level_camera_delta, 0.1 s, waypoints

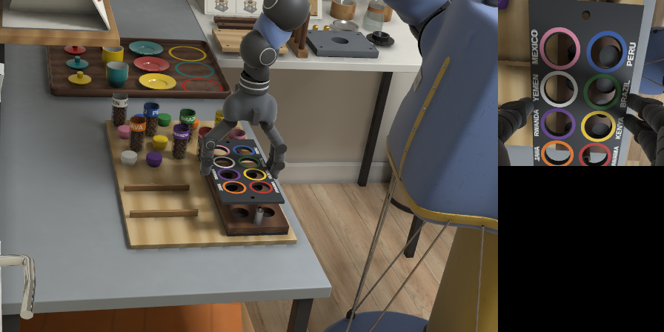R 98 859 1510, -1 100 0, 97 1 25, 122, tips 0 -75 177, 15 70 178, -15 70 178. Base. Camera 960, 7 49 87, 99 -13 0

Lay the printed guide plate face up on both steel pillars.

R516503505501499498486t500523501i500482501m500482501 B500500500
